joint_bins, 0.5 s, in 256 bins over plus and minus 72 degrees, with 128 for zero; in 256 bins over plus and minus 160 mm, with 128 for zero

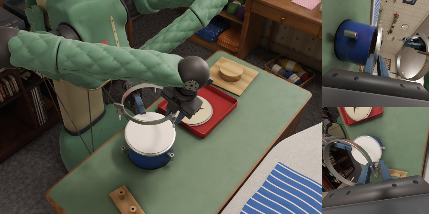R joints -37 141 43 88 -43 98 -56, 752 -332 1113, -26 1 -97, 96 -4 -26, 28. L joints 117 5 -109 128 15 -81 27, 584 -281 978, 83 -54 -11, 9 -6 99, 12. Torso joints 452. Base. Camera 1177 -961 1926, -42 56 -71, 79 61 1

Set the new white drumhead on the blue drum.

128 128 128 128 128 128 128 1 128 128 128 128 128 128 128 55 128 128 128 128
